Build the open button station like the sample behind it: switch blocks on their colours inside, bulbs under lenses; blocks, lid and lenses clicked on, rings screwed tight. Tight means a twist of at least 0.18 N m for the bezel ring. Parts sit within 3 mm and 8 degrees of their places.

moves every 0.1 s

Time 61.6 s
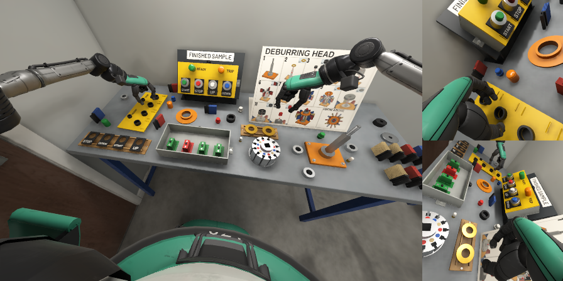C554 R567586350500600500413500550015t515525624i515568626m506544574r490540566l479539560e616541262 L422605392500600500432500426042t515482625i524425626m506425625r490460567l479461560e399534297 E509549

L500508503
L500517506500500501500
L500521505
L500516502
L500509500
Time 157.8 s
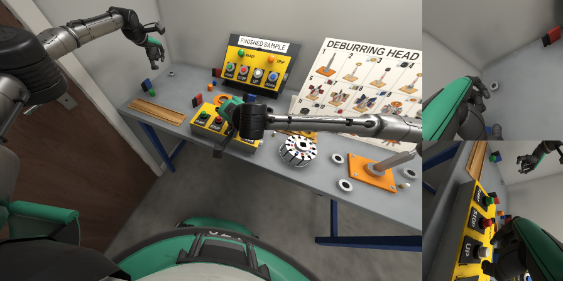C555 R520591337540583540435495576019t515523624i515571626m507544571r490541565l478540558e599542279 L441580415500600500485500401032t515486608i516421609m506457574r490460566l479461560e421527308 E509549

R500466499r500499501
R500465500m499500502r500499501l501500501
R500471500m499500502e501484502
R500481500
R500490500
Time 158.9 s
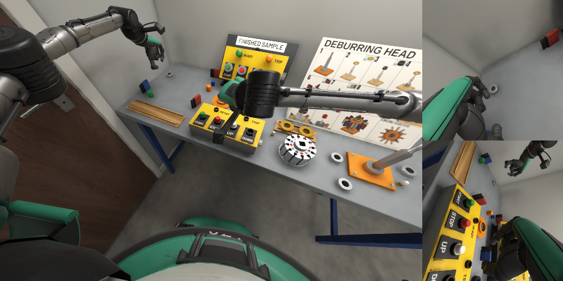C555 R520577337539583540435494576019t515523624i515571626m506543574r490540566l479540559e599534282 L441579415500600501485500401032t515486608i516421609m506457574r490460566l479461560e419527308 E509549

B525538446
R496502504 B531546435
B534549431
B532547434
B527539443
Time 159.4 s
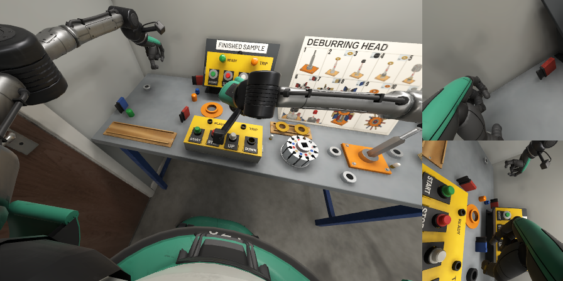C555 R521578336540583539435495576019t515523624i515571626m506543574r490540566l479540559e602534280 L441580415500600500485500401032t515486608i516421609m506457574r490460566l479461560e422527304 E509549

B519529458
B510515478
hold
hold
hold
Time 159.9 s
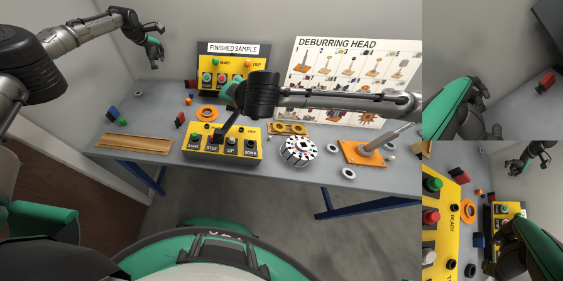C555 R520577337540583540435495576019t515523624i515571626m506543574r490540566l479540559e599534280 L441579415500600500485500401032t515486608i516421609m506457574r490460566l479461560e420527309 E509549

hold
hold
hold
hold
hold
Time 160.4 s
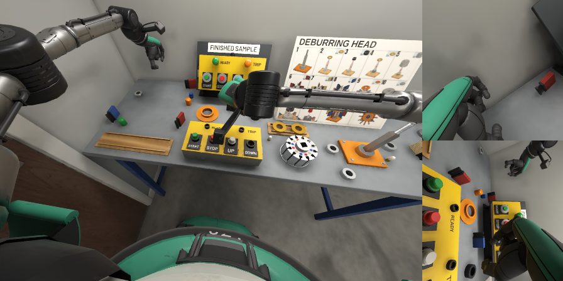C555 R520577337540583540435495576019t515523624i515571626m506543574r490540566l479540559e600534280 L441580415500600500485500401032t515486608i516421609m506457574r490460566l479461560e421527308 E509549

hold
hold
Li500499501
Lt501502505i500495507m500500507
Lt504510513i502486514m499495526
Lt501519515i503479514m499471545
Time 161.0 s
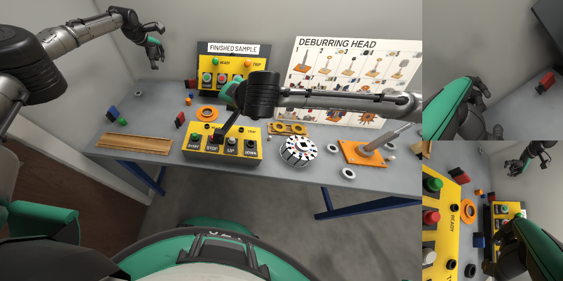C555 R520577337540583540435495576019t515523624i515571626m506543574r490540566l479540559e600534280 L441580415500600500485500401038t516489613i516414617m506457583r490460566l479461560e421527308 E509549

Lt497523510i507481508m499447542
Lt500516503i506492503m501444525
Lt499507500i505496500m502465506
Lt500503499m501483500
hold
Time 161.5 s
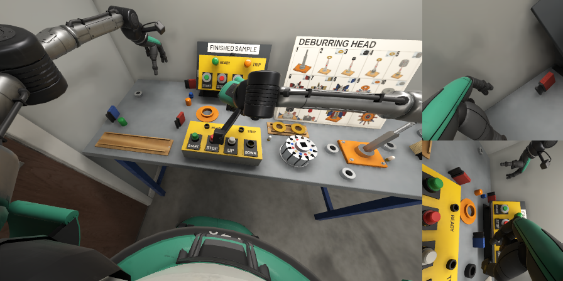C555 R520577337540583540435495576019t515523624i515571626m506543574r490540566l479540559e600534280 L441580415500600500485500401096t516511623i523395625m506398625r490460566l479461560e421527308 E509549

Lt499496501i500501500m500502500
R503493500499499501500 L504500497500498499500t500490501i500507501m500510500
R507484501498498502500 L511500494500496498500t500484501i500512501m500512500
R521476503495496504500 L519499491500492497500t500486500i500513500m500512500
R536475506492494507500 L525499488500488495500t500488500i500511500m500512500
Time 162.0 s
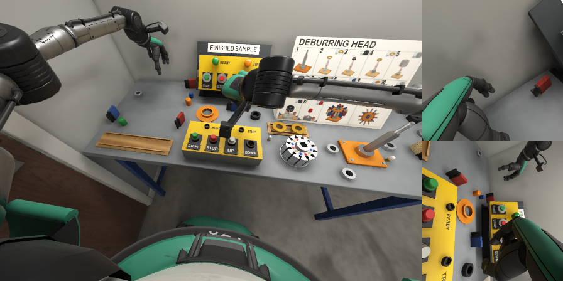C555 R524572337537585538433496574019t515523624i515571626m506543574r490540566l479540559e604532277 L445580413502600500490500400075t515497624i523407626m506407625r490460566l479461560e419525307 E509549

R551478508489491509500 L529501485500484493500t500487500i500511500m500512500
R558484510487489511500 L533504483501481491500t500485500i500512500m500512500
R561489511485488512500 L535506482502478489500t500487500i500511500m500512500e496490498
R561492512483488512500 L535510481502475488500t500491500i500512500m500512500
R560494512483488511500 L533515482503475488500t500501500i500501500m500501500
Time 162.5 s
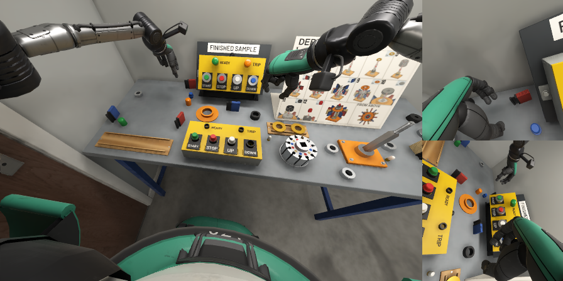C555 R550565341515597521422498563019t515523624i515571626m506543574r490540566l479540559e619530257 L461582405517598505524501403039t515479624i523424626m506426625r490460566l479461560e415521306 E509549

R558497512484489509500e503500494 L530521484503476489500t500503500i500501500m501500500
R551499510487490507500e499499502 L524526487503479491500t500498500i500504500m500502500
R543499508490492505500 L518526490503482493500t500497500i500504500r500500499
R532500505493495504500 L511525493503487495500t499500500i500501500m500501500r500500499
R523500503496497502500 L506523495502490496500t499500500i500501500m501500500r500500499
